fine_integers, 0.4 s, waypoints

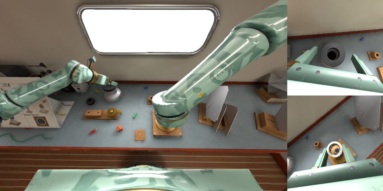R 369 -131 215, 54 -33 -77, -52 -85 0, 45. L 571 223 158, 56 -23 -79, -37 -93 1, 110. Base. Head 0 52. Camera 141 0 570, 62 0 -79, 0 -100 0
36857,-13102,21540,26943,-7512,9577,4465,57140,22324,15752,28123,-5300,9528,11000,0,0,0,-16,9069

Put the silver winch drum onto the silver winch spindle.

36857,-13102,19540,26941,-7510,9584,3485,57740,22323,12752,28120,-5359,9579,11000,27,-8,5,8,9068
